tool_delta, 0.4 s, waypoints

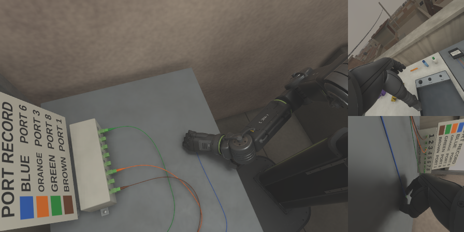R 90 742 274, -22 73 65, -96 -6 -27, 1, tips 14 29 91, 15 49 92, 6 36 62, -8 34 55, -18 33 50. L 199 269 -276, 0 100 0, 79 0 62, 81, tips 13 10 103, 18 -89 104, 3 -90 105, -11 -90 102, -24 -88 86. Base. Camera 744, 3 90 44, 100 -4 0

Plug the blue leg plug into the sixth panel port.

R492503493501500500499t501507496i501493495m500500497r500500498l500500498 L501499500
